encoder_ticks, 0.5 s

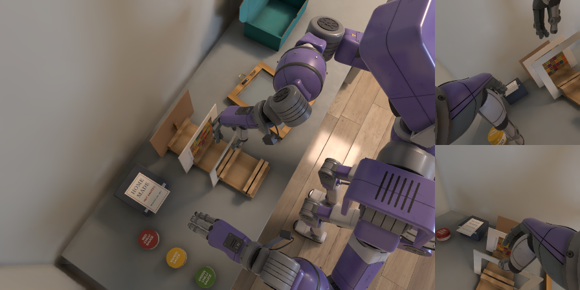R joints 121 -4 -72 97 50 -95 99, 477 209 1035, 3 34 -94, 100 -1 2, 31, tips 15 24 124, 24 70 125, 6 70 125, -10 40 66. L joints 14 35 55 137 63 -77 -2, 398 413 954, 42 0 -91, -91 0 -42, 96, tips 15 12 123, 21 -106 124, 4 -106 125, -13 -107 122. Torso joints 351. Base. Camera 336 469 1806, 19 -29 -94, -86 -51 -2
3430,2007,1229,3150,2619,968,3175,31,15,24,124,24,70,125,6,70,125,-10,40,66,2210,2451,2671,3605,2759,1169,2025,96,15,12,123,21,-106,124,4,-106,125,-13,-107,122,351,0,0,2048

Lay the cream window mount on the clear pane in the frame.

3450,2023,1113,3163,2627,1057,3254,17,15,32,124,24,62,125,6,63,125,-10,39,66,2211,2453,2673,3605,2761,1167,2026,96,15,12,123,21,-106,124,4,-106,125,-13,-107,122,349,0,0,2048
